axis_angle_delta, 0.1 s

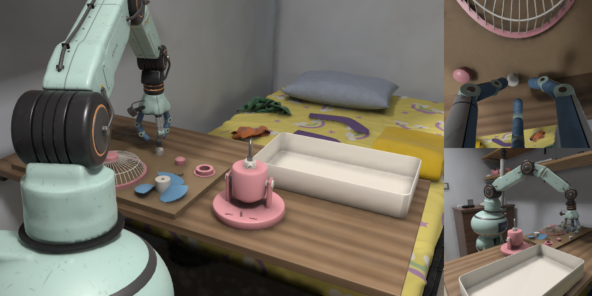R 632 10 71, 7 3 -100, 89 46 7, 40, tips 0 -28 146, 25 14 147, -24 14 147. Base. Camera -675 -297 628, 91 7 -41, 8 -100 0

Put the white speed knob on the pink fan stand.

position: -0.4 -0.6 -0.6; gripper: 4.1; thumb: 0.0 0.0 0.0; index: 0.1 0.1 0.0; middle: 0.0 0.1 0.0
base: 0.0 0.0 0.0
